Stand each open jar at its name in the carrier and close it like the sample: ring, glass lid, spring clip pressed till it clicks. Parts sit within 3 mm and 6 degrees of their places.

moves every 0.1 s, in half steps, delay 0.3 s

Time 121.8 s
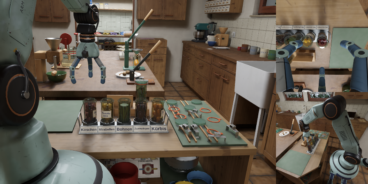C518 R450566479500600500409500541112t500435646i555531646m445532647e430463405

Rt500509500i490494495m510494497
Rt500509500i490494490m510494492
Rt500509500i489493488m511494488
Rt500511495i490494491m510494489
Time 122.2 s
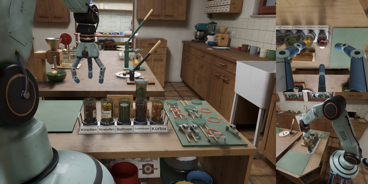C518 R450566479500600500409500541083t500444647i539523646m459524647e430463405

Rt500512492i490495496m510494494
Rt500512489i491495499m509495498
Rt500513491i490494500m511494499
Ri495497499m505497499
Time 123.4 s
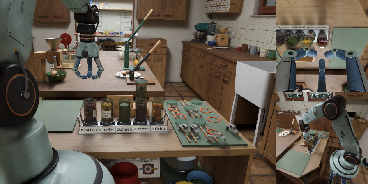C518 R450566479500600500409500541020t500479633i514508632m485508632e430463405

Rt500502500i501500500m499500500
Rt500501501i502501501m497501501
hold
hold
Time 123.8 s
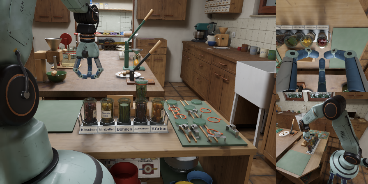C518 R450566479500600500409500541011t500484631i511506630m489506630e430463405

B498500500
B493501502
B486502506
B478504509
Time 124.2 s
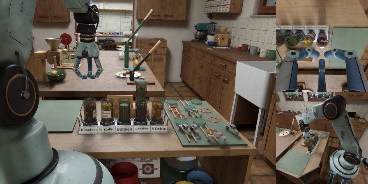C518 R450566479500600500409500541016t500484632i514508632m486508632e430463405

B469505512
B462506515
B455506517
B449507520
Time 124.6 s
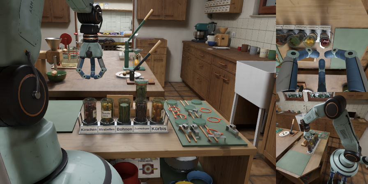C518 R454566479500600500408500540016t500484632i514508632m486508632e434463404

B443508522
B440508523
B436509525
B432509526
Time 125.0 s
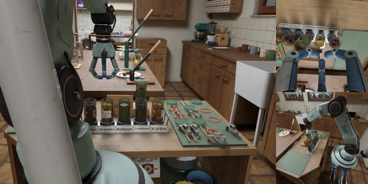C518 R468566480500600500406500534016t500484632i514508632m486508632e451463404

B431509527
B429509528
B431510527
B432510526
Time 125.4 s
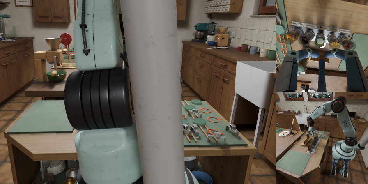C518 R487566482500600500404500527016t500484632i514508632m486508632e475463405

B432509526
B435508525
B439508524
B443508523
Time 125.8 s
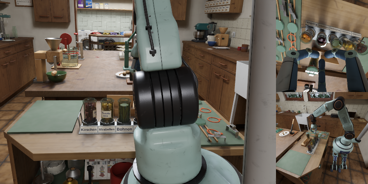C518 R507566486500600500402500519016t500484632i514508632m486508632e501463408

B448507520
B454507518
B462506515
B469505512
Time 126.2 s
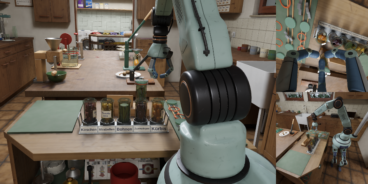C518 R524566491500600500401500512016t500484632i514508632m486508632e524463413

B477503509
B485502506
B493501503
hold
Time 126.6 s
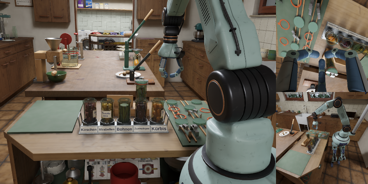C518 R534566494500600500400500508016t500484632i514508632m486508632e539463417

hold
hold
hold
R504500508500494500500
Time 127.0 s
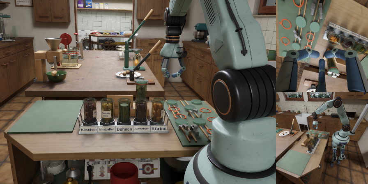C518 R535566495500600500400500507016t500484632i514508632m486508632e542463418

R505504516500486500500
R509530535500472500500
R516558552500458500500
R519576561500450500500
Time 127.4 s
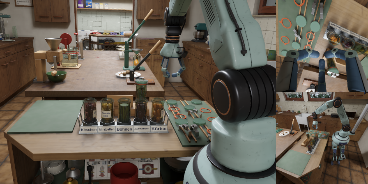C518 R536566496500600500400500504016t500484632i514508632m486508632e542463418

R521584564500446500500
R519586561503448499500
R520588560503448499500
R519584557502450501500
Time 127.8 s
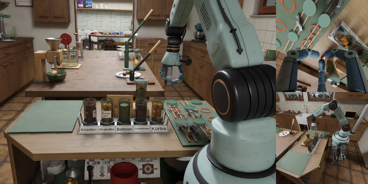C518 R539579507500600499404500473016t500484632i514508632m486508632e543471430

R516576552502456501500
R512556540503468499500
R507532523503482499500
R503514510502492501500
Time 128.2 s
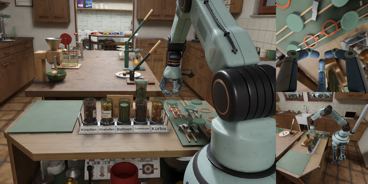C518 R543597520500600499421499439016t500484632i514508632m486508632e545486445

hold
hold
R500500500
hold
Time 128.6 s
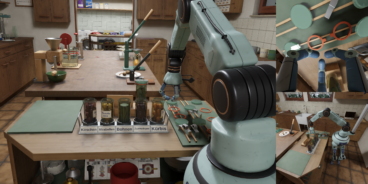C518 R544604524500600500429500430016t500484632i514508632m486508632e546494451

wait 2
R500514500
R500532500
R498552499
R498564499
R500552500
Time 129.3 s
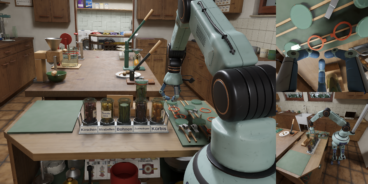C518 R544605524500600500429500430016t500484632i514508632m486508632e546495451

R500532500
R500514500
hold
Rt500504501i496498501m504498501
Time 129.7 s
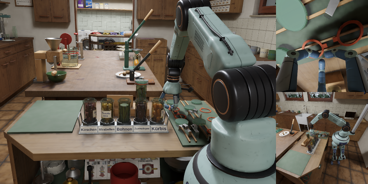C518 R544616524500600500429500430016t500484632i514508632m486508632e545501455

hold
Rt500504500m504498500
Rt500504500i496498500m505497499
Rt500504500i496498500m505497499
